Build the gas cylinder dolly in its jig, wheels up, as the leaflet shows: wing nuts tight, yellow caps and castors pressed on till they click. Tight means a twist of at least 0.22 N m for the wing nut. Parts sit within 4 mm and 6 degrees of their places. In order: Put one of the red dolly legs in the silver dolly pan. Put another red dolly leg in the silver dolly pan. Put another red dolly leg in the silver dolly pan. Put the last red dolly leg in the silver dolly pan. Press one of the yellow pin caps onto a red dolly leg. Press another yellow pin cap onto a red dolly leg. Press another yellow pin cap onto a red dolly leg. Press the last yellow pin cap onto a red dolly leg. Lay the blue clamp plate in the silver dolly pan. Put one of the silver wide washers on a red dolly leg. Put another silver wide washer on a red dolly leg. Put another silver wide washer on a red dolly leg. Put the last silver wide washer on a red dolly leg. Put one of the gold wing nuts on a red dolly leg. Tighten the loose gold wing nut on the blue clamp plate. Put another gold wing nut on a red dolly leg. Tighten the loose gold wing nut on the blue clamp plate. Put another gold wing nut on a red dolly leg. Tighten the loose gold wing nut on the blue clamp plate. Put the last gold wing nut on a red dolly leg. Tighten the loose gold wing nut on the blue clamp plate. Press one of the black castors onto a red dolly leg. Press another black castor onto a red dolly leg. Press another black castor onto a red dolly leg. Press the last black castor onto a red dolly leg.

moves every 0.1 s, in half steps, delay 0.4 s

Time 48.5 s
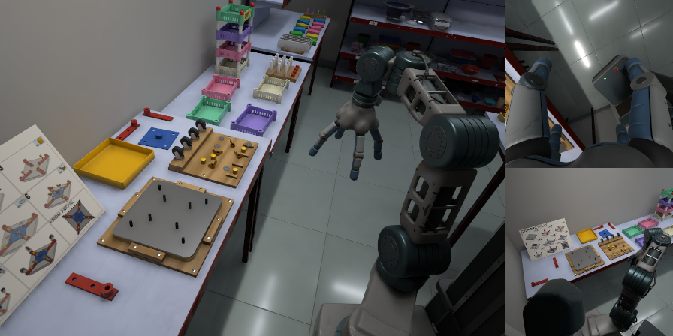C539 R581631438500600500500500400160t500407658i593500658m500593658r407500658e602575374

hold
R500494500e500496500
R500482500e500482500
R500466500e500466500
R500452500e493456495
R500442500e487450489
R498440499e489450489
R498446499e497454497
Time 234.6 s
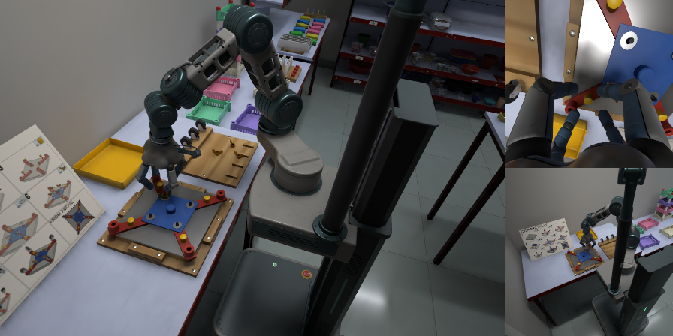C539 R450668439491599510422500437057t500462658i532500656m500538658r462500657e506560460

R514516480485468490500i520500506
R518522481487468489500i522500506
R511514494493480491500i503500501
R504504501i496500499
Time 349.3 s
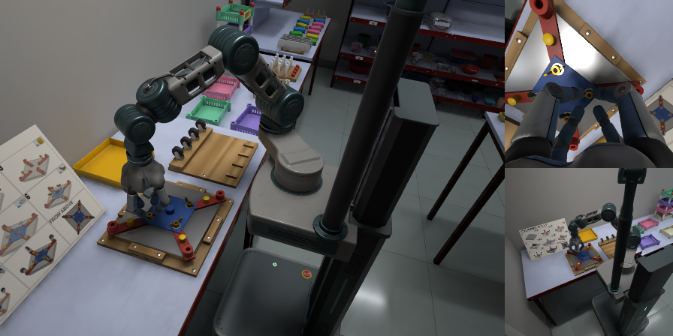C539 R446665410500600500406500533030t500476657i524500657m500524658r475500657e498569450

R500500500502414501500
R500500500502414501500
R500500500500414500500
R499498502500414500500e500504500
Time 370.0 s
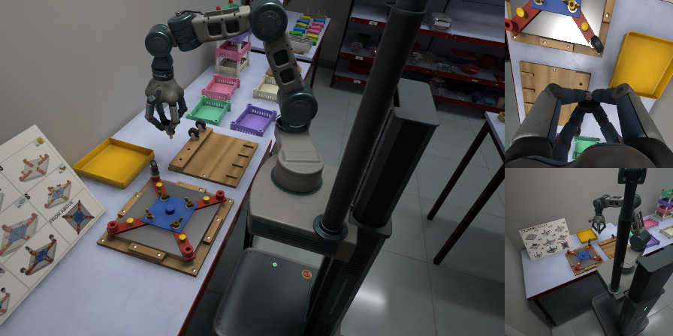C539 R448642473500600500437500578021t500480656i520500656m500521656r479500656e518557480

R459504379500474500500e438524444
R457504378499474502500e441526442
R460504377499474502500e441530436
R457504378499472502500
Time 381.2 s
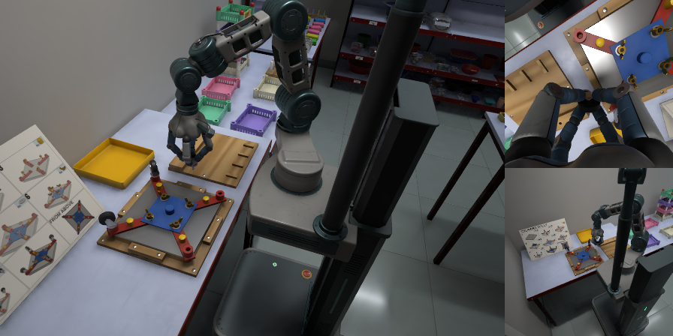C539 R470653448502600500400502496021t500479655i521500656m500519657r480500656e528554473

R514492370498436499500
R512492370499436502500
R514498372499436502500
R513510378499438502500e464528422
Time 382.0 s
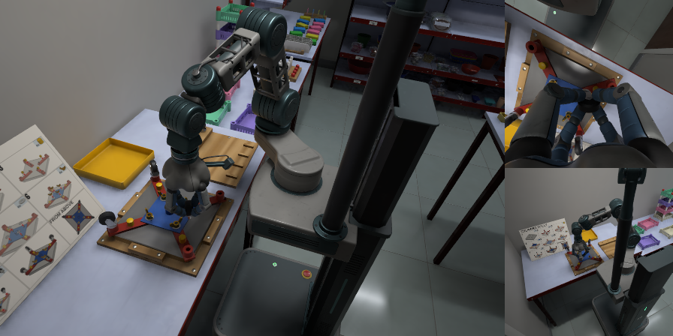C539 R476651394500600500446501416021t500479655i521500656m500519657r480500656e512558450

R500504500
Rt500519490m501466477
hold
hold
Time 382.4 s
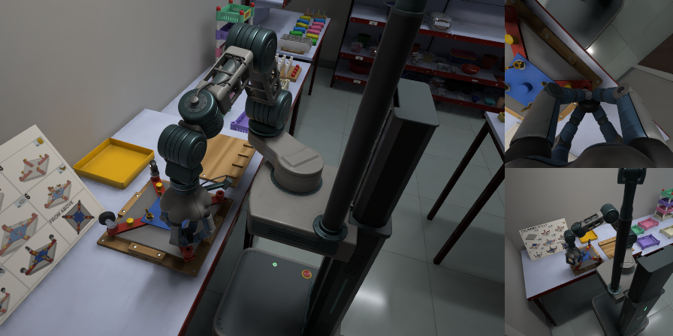C539 R477657380500600500468500405021t500479655i521500656m500519657r480500656e508563439

hold
hold
R501498503
hold
hold
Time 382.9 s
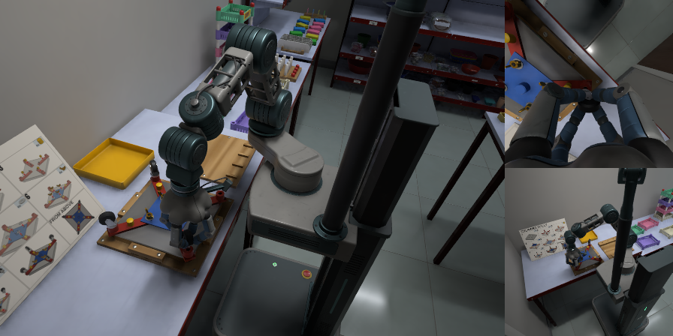C539 R477657380500600500468500405021t500479655i521500656m500519657r480500656e508563439

hold
R500502500501498498500t500523487i461501472m501461471r538501472
R502506501t500529482i454501462m501454461r545501462
R502510501500498500500t500530481i453501460m501453459r546501460
R502512501i453501460m501453459
R500510500i453501460m501453459r546501460
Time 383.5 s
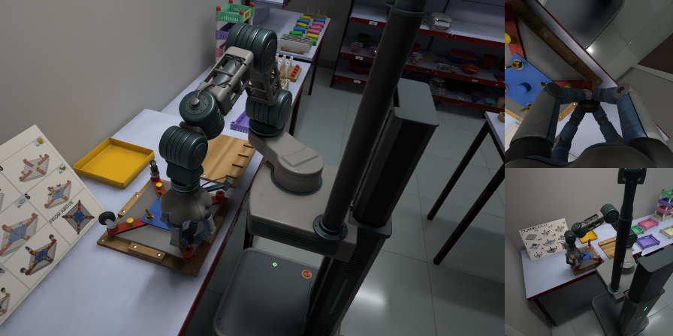C539 R477657380500600500468500405021t500479655i521500656m500519657r480500656e508563439

R500510500
R500514500
R501520503
R501526503
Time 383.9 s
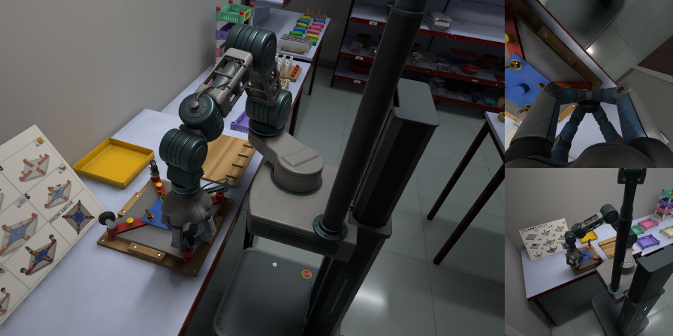C539 R478659380500600500470500405020t500480655i521500656m500519657r481500656e508564438

R502524501
R502522501
R502524501
R501530503
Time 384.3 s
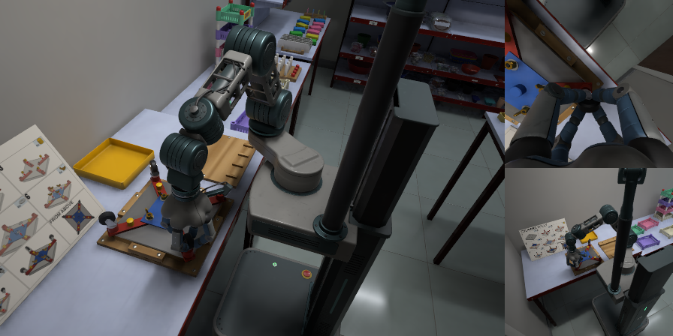C539 R477662380500600500470500405020t500480655i521500656m500519657r481500656e507564438

R503534503t500530479m500453458
R503528503
R503518503
R503510503
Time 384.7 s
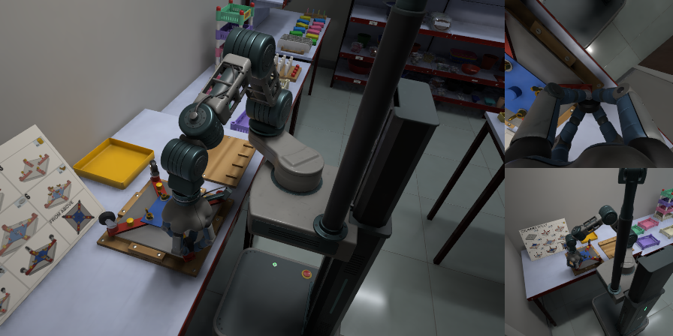C539 R477665380499600499469499405020t500480655i520500656m500519657r481500656e507565436

R503502503
hold
R504502501
hold
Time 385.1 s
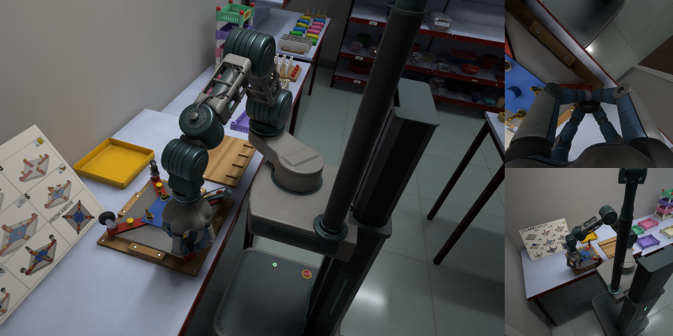C539 R477665380499600499470499405020t500480654i520500656m500519656r481500656e507565437

hold
R500500500500500500500
hold
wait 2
Rt500519490i469500480m500468479r531500480
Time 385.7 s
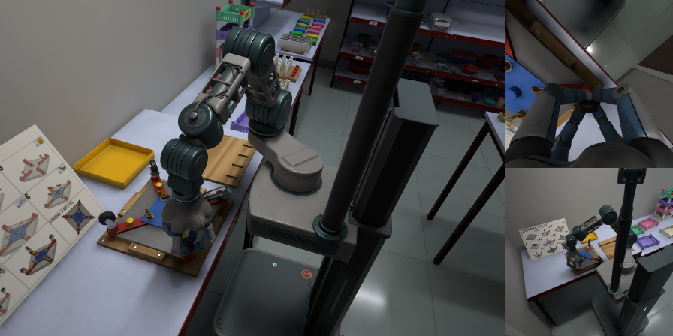C539 R477665380499600499469499405020t500480655i520500656m500519656r481500656e507565437

R502500501503500499500t500503498i494500497m500494497r506500497
R504500501t500498500i502500500m500502500r498500500
Rt500497500i503500500m500504500r497500500
Rt500494500i506500500m500509500r493500500
Rt500492501i507500500m500510500r491500500
Rt500492502i507500501m500510500r491500500
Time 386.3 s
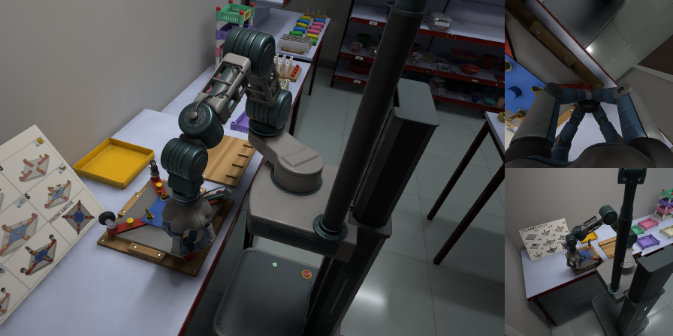C539 R477664380499600499470499405021t500479655i521500656m500519657r480500656e507565437

R500500500t500497502i504500501m500505501r494500501
Rm500501501r498500501
Rr501500501
R500490500
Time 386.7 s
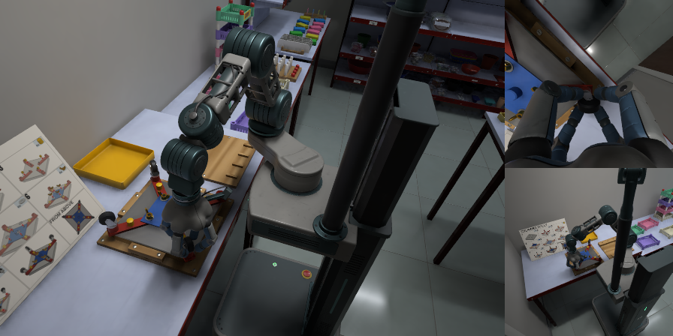C539 R478664380500600500470500405035t500473655i527500656m500527657r473500657e507565437

R500468500
R500448504500498500500
R498442516
R497452540501494498500
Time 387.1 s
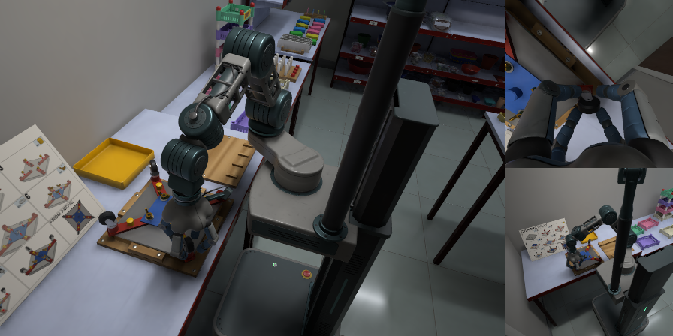C539 R478664380500600500470500405043t500470657i531500657m500532658r468500657e507565437

R495472578501488498500
R494488609500484500500
R493500628498480499500
R491504634501480498500
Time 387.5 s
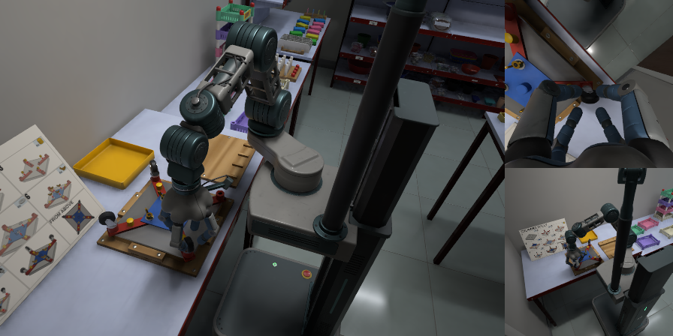C539 R478656381500600500470500404042t500470657i531500657m500531658r470500658e508562440

R491506634501480498500
R492504635501480498500
R492504635501478498500
R491506634501478498500
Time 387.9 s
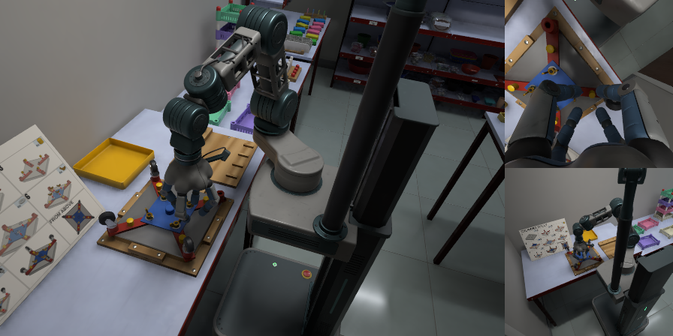C539 R476652401500600499481499402042t500470657i531500657m500531658r470500658e515556455

R491506634501480498500
R492504635501480498500
R492504635501480498500
R491506634500478500500
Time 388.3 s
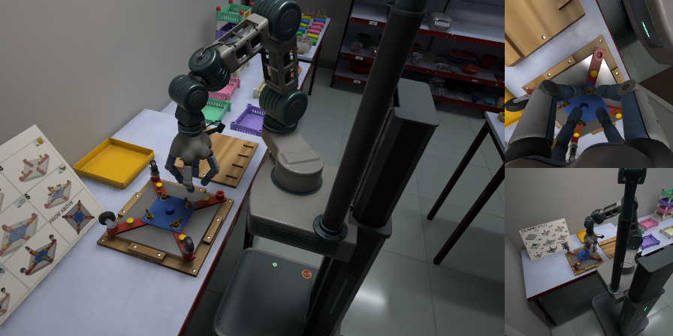C539 R474653429502600499496499400042t500470657i531500657m500531658r470500658e523553469

R491506634500478500500e511508528
R492506635502480501500e504512527
R492504635503480499500e497512529
R491504634501480498500
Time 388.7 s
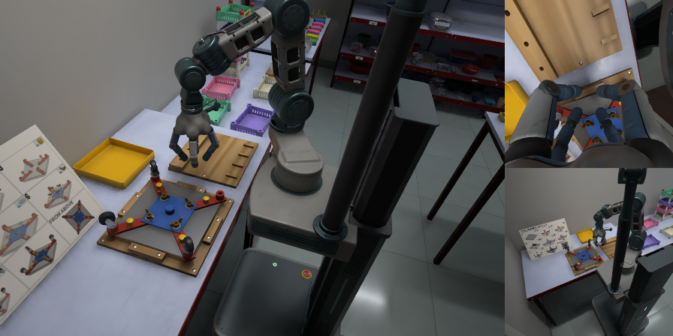C539 R472654457503600498510498401042t500470657i531500657m500531658r470500658e530552477

R490506636500478500500
R489506633500478500500
R490504629502480501500
R492504615502482501500
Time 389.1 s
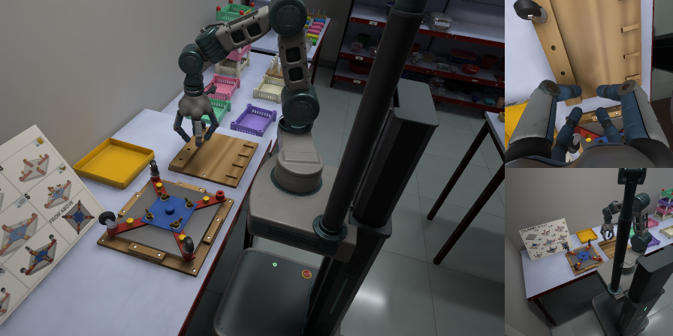C539 R471655485504600498525497403042t500470657i531500657m500531658r470500658e531554483

R494504588500486500500
R495502556500492500500
R495500524502496501500
R496500505
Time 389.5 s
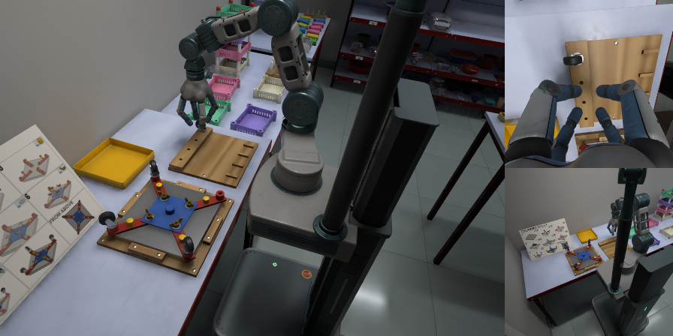C539 R469656513505600498539496408042t500470657i531500657m500531658r470500658e525557492

hold
hold
hold
hold
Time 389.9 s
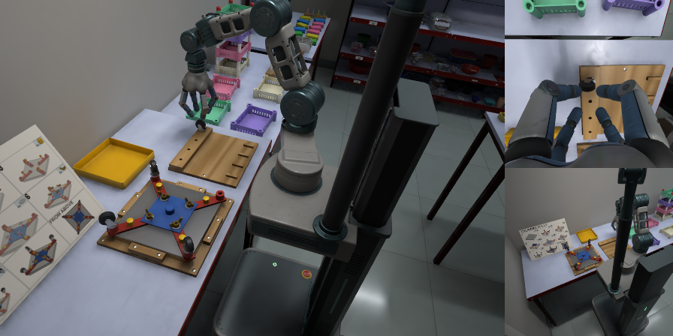C539 R468657526505600497545495411042t500470657i531500657m500531658r470500658e522560497

hold
R498500499
hold
hold
hold
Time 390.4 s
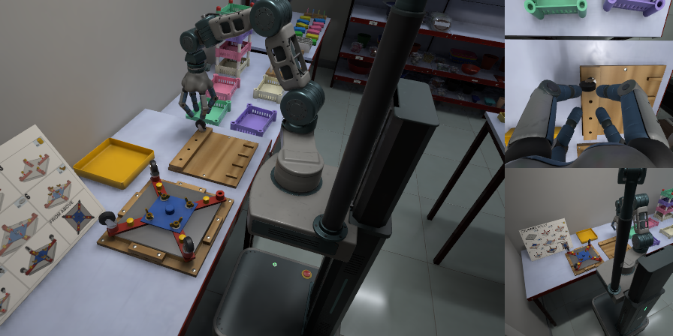C539 R468657526505600498546496411042t500470657i531500657m500531658r470500658e522560497

R502518505
R505536510500502500500
R505554510
R503560508
R501550503
R502532501
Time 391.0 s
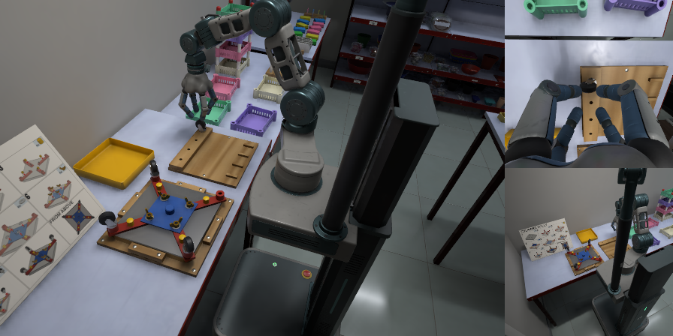C539 R468659526505600498545496411042t500470657i531500657m500531658r470500658e522561497

R500514500
hold
hold
hold
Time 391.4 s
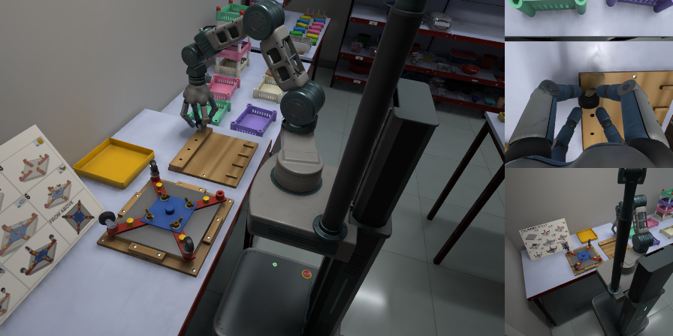C539 R468670528505600498545496411042t500470657i531500657m500531658r470500658e518564500

hold
Rt500505500i496500500m500494500r505500500
hold
Rt500505500i495500500m500494500r506500500
Rt500505500i495500500m500494500r506500500
Rt500505500i495500500m500494500r506500500
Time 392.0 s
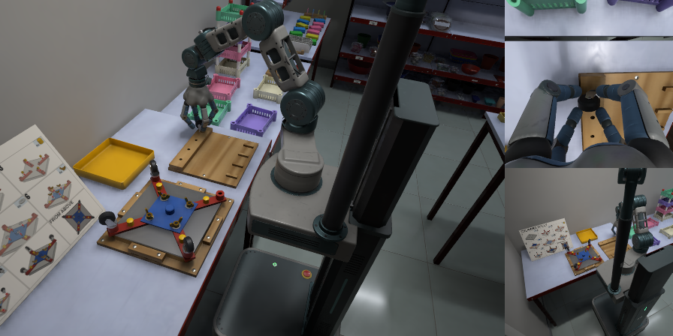C539 R468671528505600498545496411042t500470657i531500657m500531658r470500658e517565501

Rt500505500i495500500m500494500r506500500
Rt500501500i499500500m500498499r502500499
Rt500509495i487500493m500485492r515500492
Rt500518490i474500485m500472483r528500483
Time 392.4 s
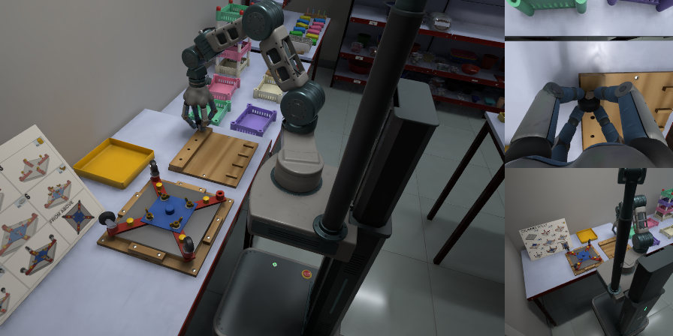C539 R468671528505600498545496411028t500476657i525500657m500524658r476500658e517564501

Rt500524486i465500478m500464476r536500476
R500488500i467500479
R500466500
R500446500
R498432499502502501500e525484486
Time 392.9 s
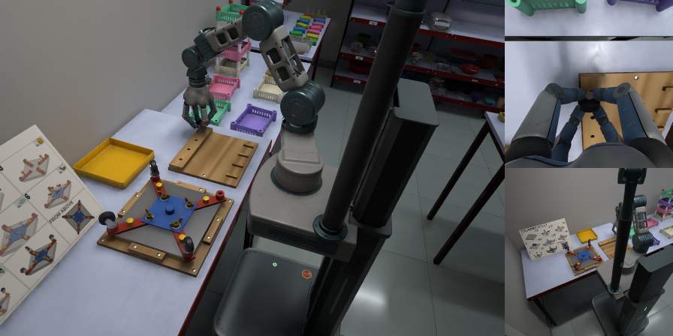C539 R468671528505600498545496411023t500479657i522500656m500521657r479500657e517565501

R502440484502512501500e529484481
R510464459502532501500
R518486427502552501500
R525496404502568501500
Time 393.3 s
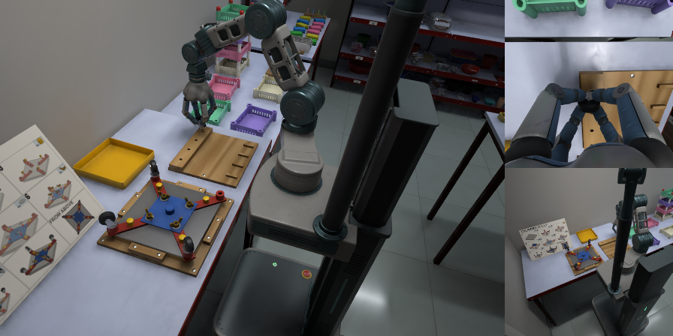C539 R468665528505600498545496411021t500480656i521500656m500520657r480500657e519562499

R530498389502578501500
R534500386502582501500
R534500386502582501500
R534500386500582500500
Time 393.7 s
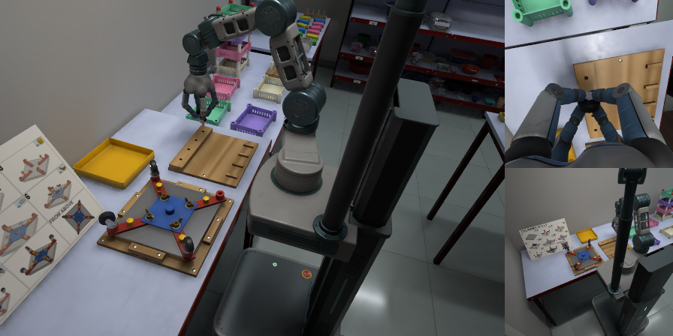C539 R470657520504600499525498403021t500480656i521500656m500520657r480500657e526558494

R533500384500584500500
R533502384500584500500
R532502386500584500500
R532500386500582500500
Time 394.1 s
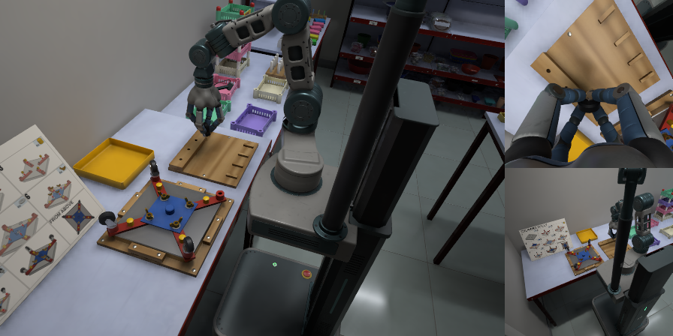C539 R477657497502600500469500405021t500480656i521500656m500520657r480500657e536553485

R532500386498582499500e510500487
R533500384498582499500
R534500386498582499500
R530502391498578499500
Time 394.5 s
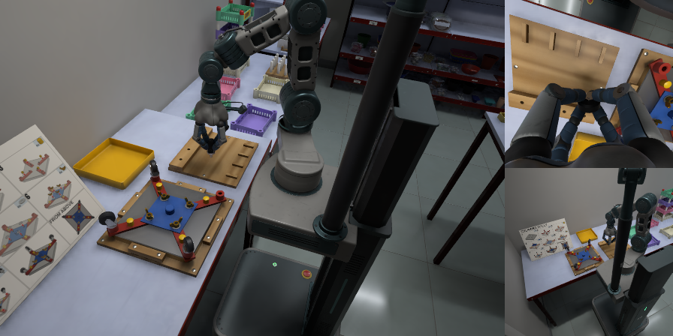C539 R484657473501600500421501439021t500480656i521500656m500520657r480500657e543551480

R526502407498568499500e475502488
R521500429499550502500e474500494
R510500457499530502500e482500497
R503500482498514499500
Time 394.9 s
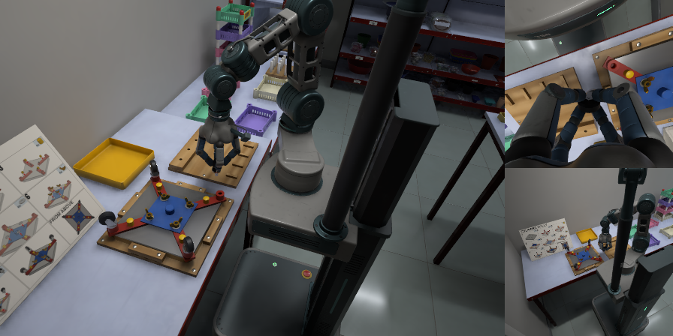C539 R491657450500600501400500492021t500480656i521500656m500520657r480500657e543551478

hold
hold
hold
hold
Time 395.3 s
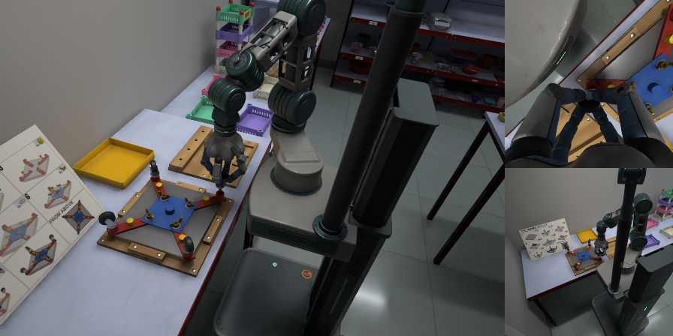C539 R495657435499600501404499529021t500480656i521500656m500520657r480500657e539551476

R500502500t500530480i458500467m499455463r545500464
R500506500t500532478i455500463m499453459r547500460
R500510500m499453459
R500512500m499453459r547500459
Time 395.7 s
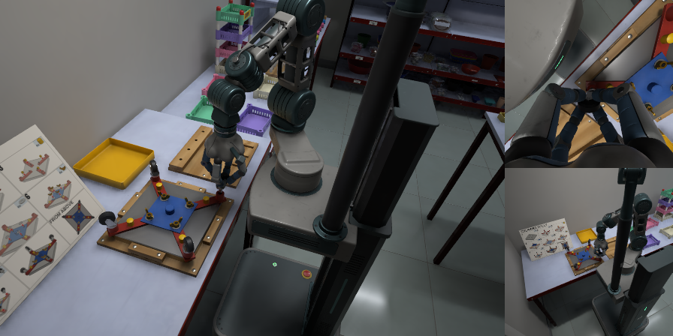C539 R495657435500600500405500531021t500480656i521500656m500520657r480500657e538551476

R500510500
R500510500
R502514501
R502522501
